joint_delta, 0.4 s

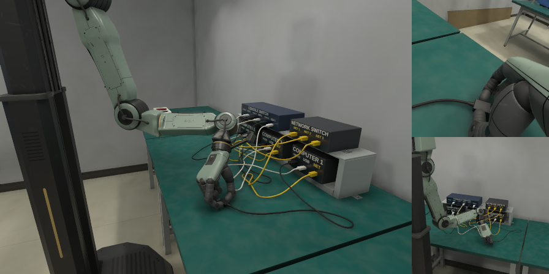R joints 29 10 82 -39 -98 129, 411 -357 802, 18 -29 -94, -90 -43 -4, 6, tips 22 38 129, 24 72 130, 8 54 76, -13 52 67. Torso joints 720. Base. Camera 181 -923 1211, 28 91 -30, 95 -30 -2

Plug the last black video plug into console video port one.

R500500495501504503494t501504499i501496498m500500500r500500500 B500500500
